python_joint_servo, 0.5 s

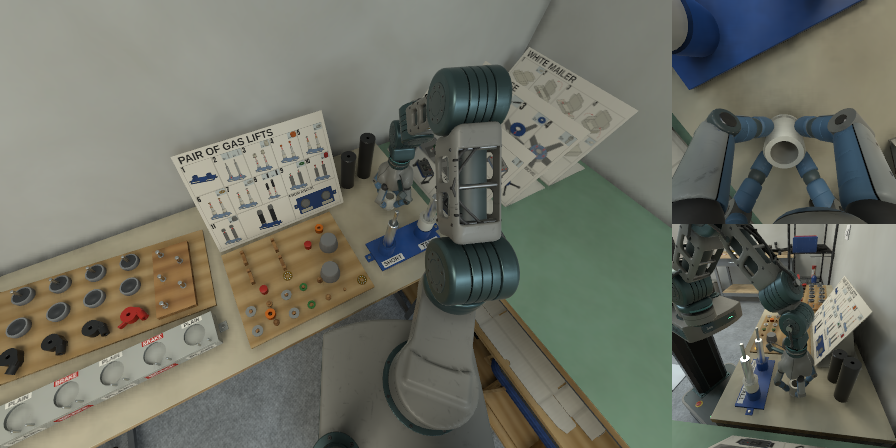R joints 18 -26 40 106 0 34 -40, 601 1 40, 0 1 -100, 67 74 1, 39, tips 0 -29 157, 30 0 157, 0 29 157, -29 0 157. Torso joints 590. Base. Head 1 57. Camera 11 164 788, 55 1 -84, 2 -100 0
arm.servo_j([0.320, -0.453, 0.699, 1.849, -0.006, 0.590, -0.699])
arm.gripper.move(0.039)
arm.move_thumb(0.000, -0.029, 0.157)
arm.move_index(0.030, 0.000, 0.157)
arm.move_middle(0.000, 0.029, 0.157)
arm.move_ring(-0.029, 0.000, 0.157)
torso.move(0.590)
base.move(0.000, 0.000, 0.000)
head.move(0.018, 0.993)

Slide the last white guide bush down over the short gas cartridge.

arm.servo_j([0.329, -0.491, 0.360, 1.995, -0.007, 0.784, -0.669])
arm.gripper.move(0.025)
arm.move_thumb(0.000, -0.024, 0.156)
arm.move_index(0.022, 0.000, 0.154)
arm.move_middle(0.000, 0.022, 0.154)
arm.move_ring(-0.021, 0.000, 0.154)
head.move(0.016, 0.993)
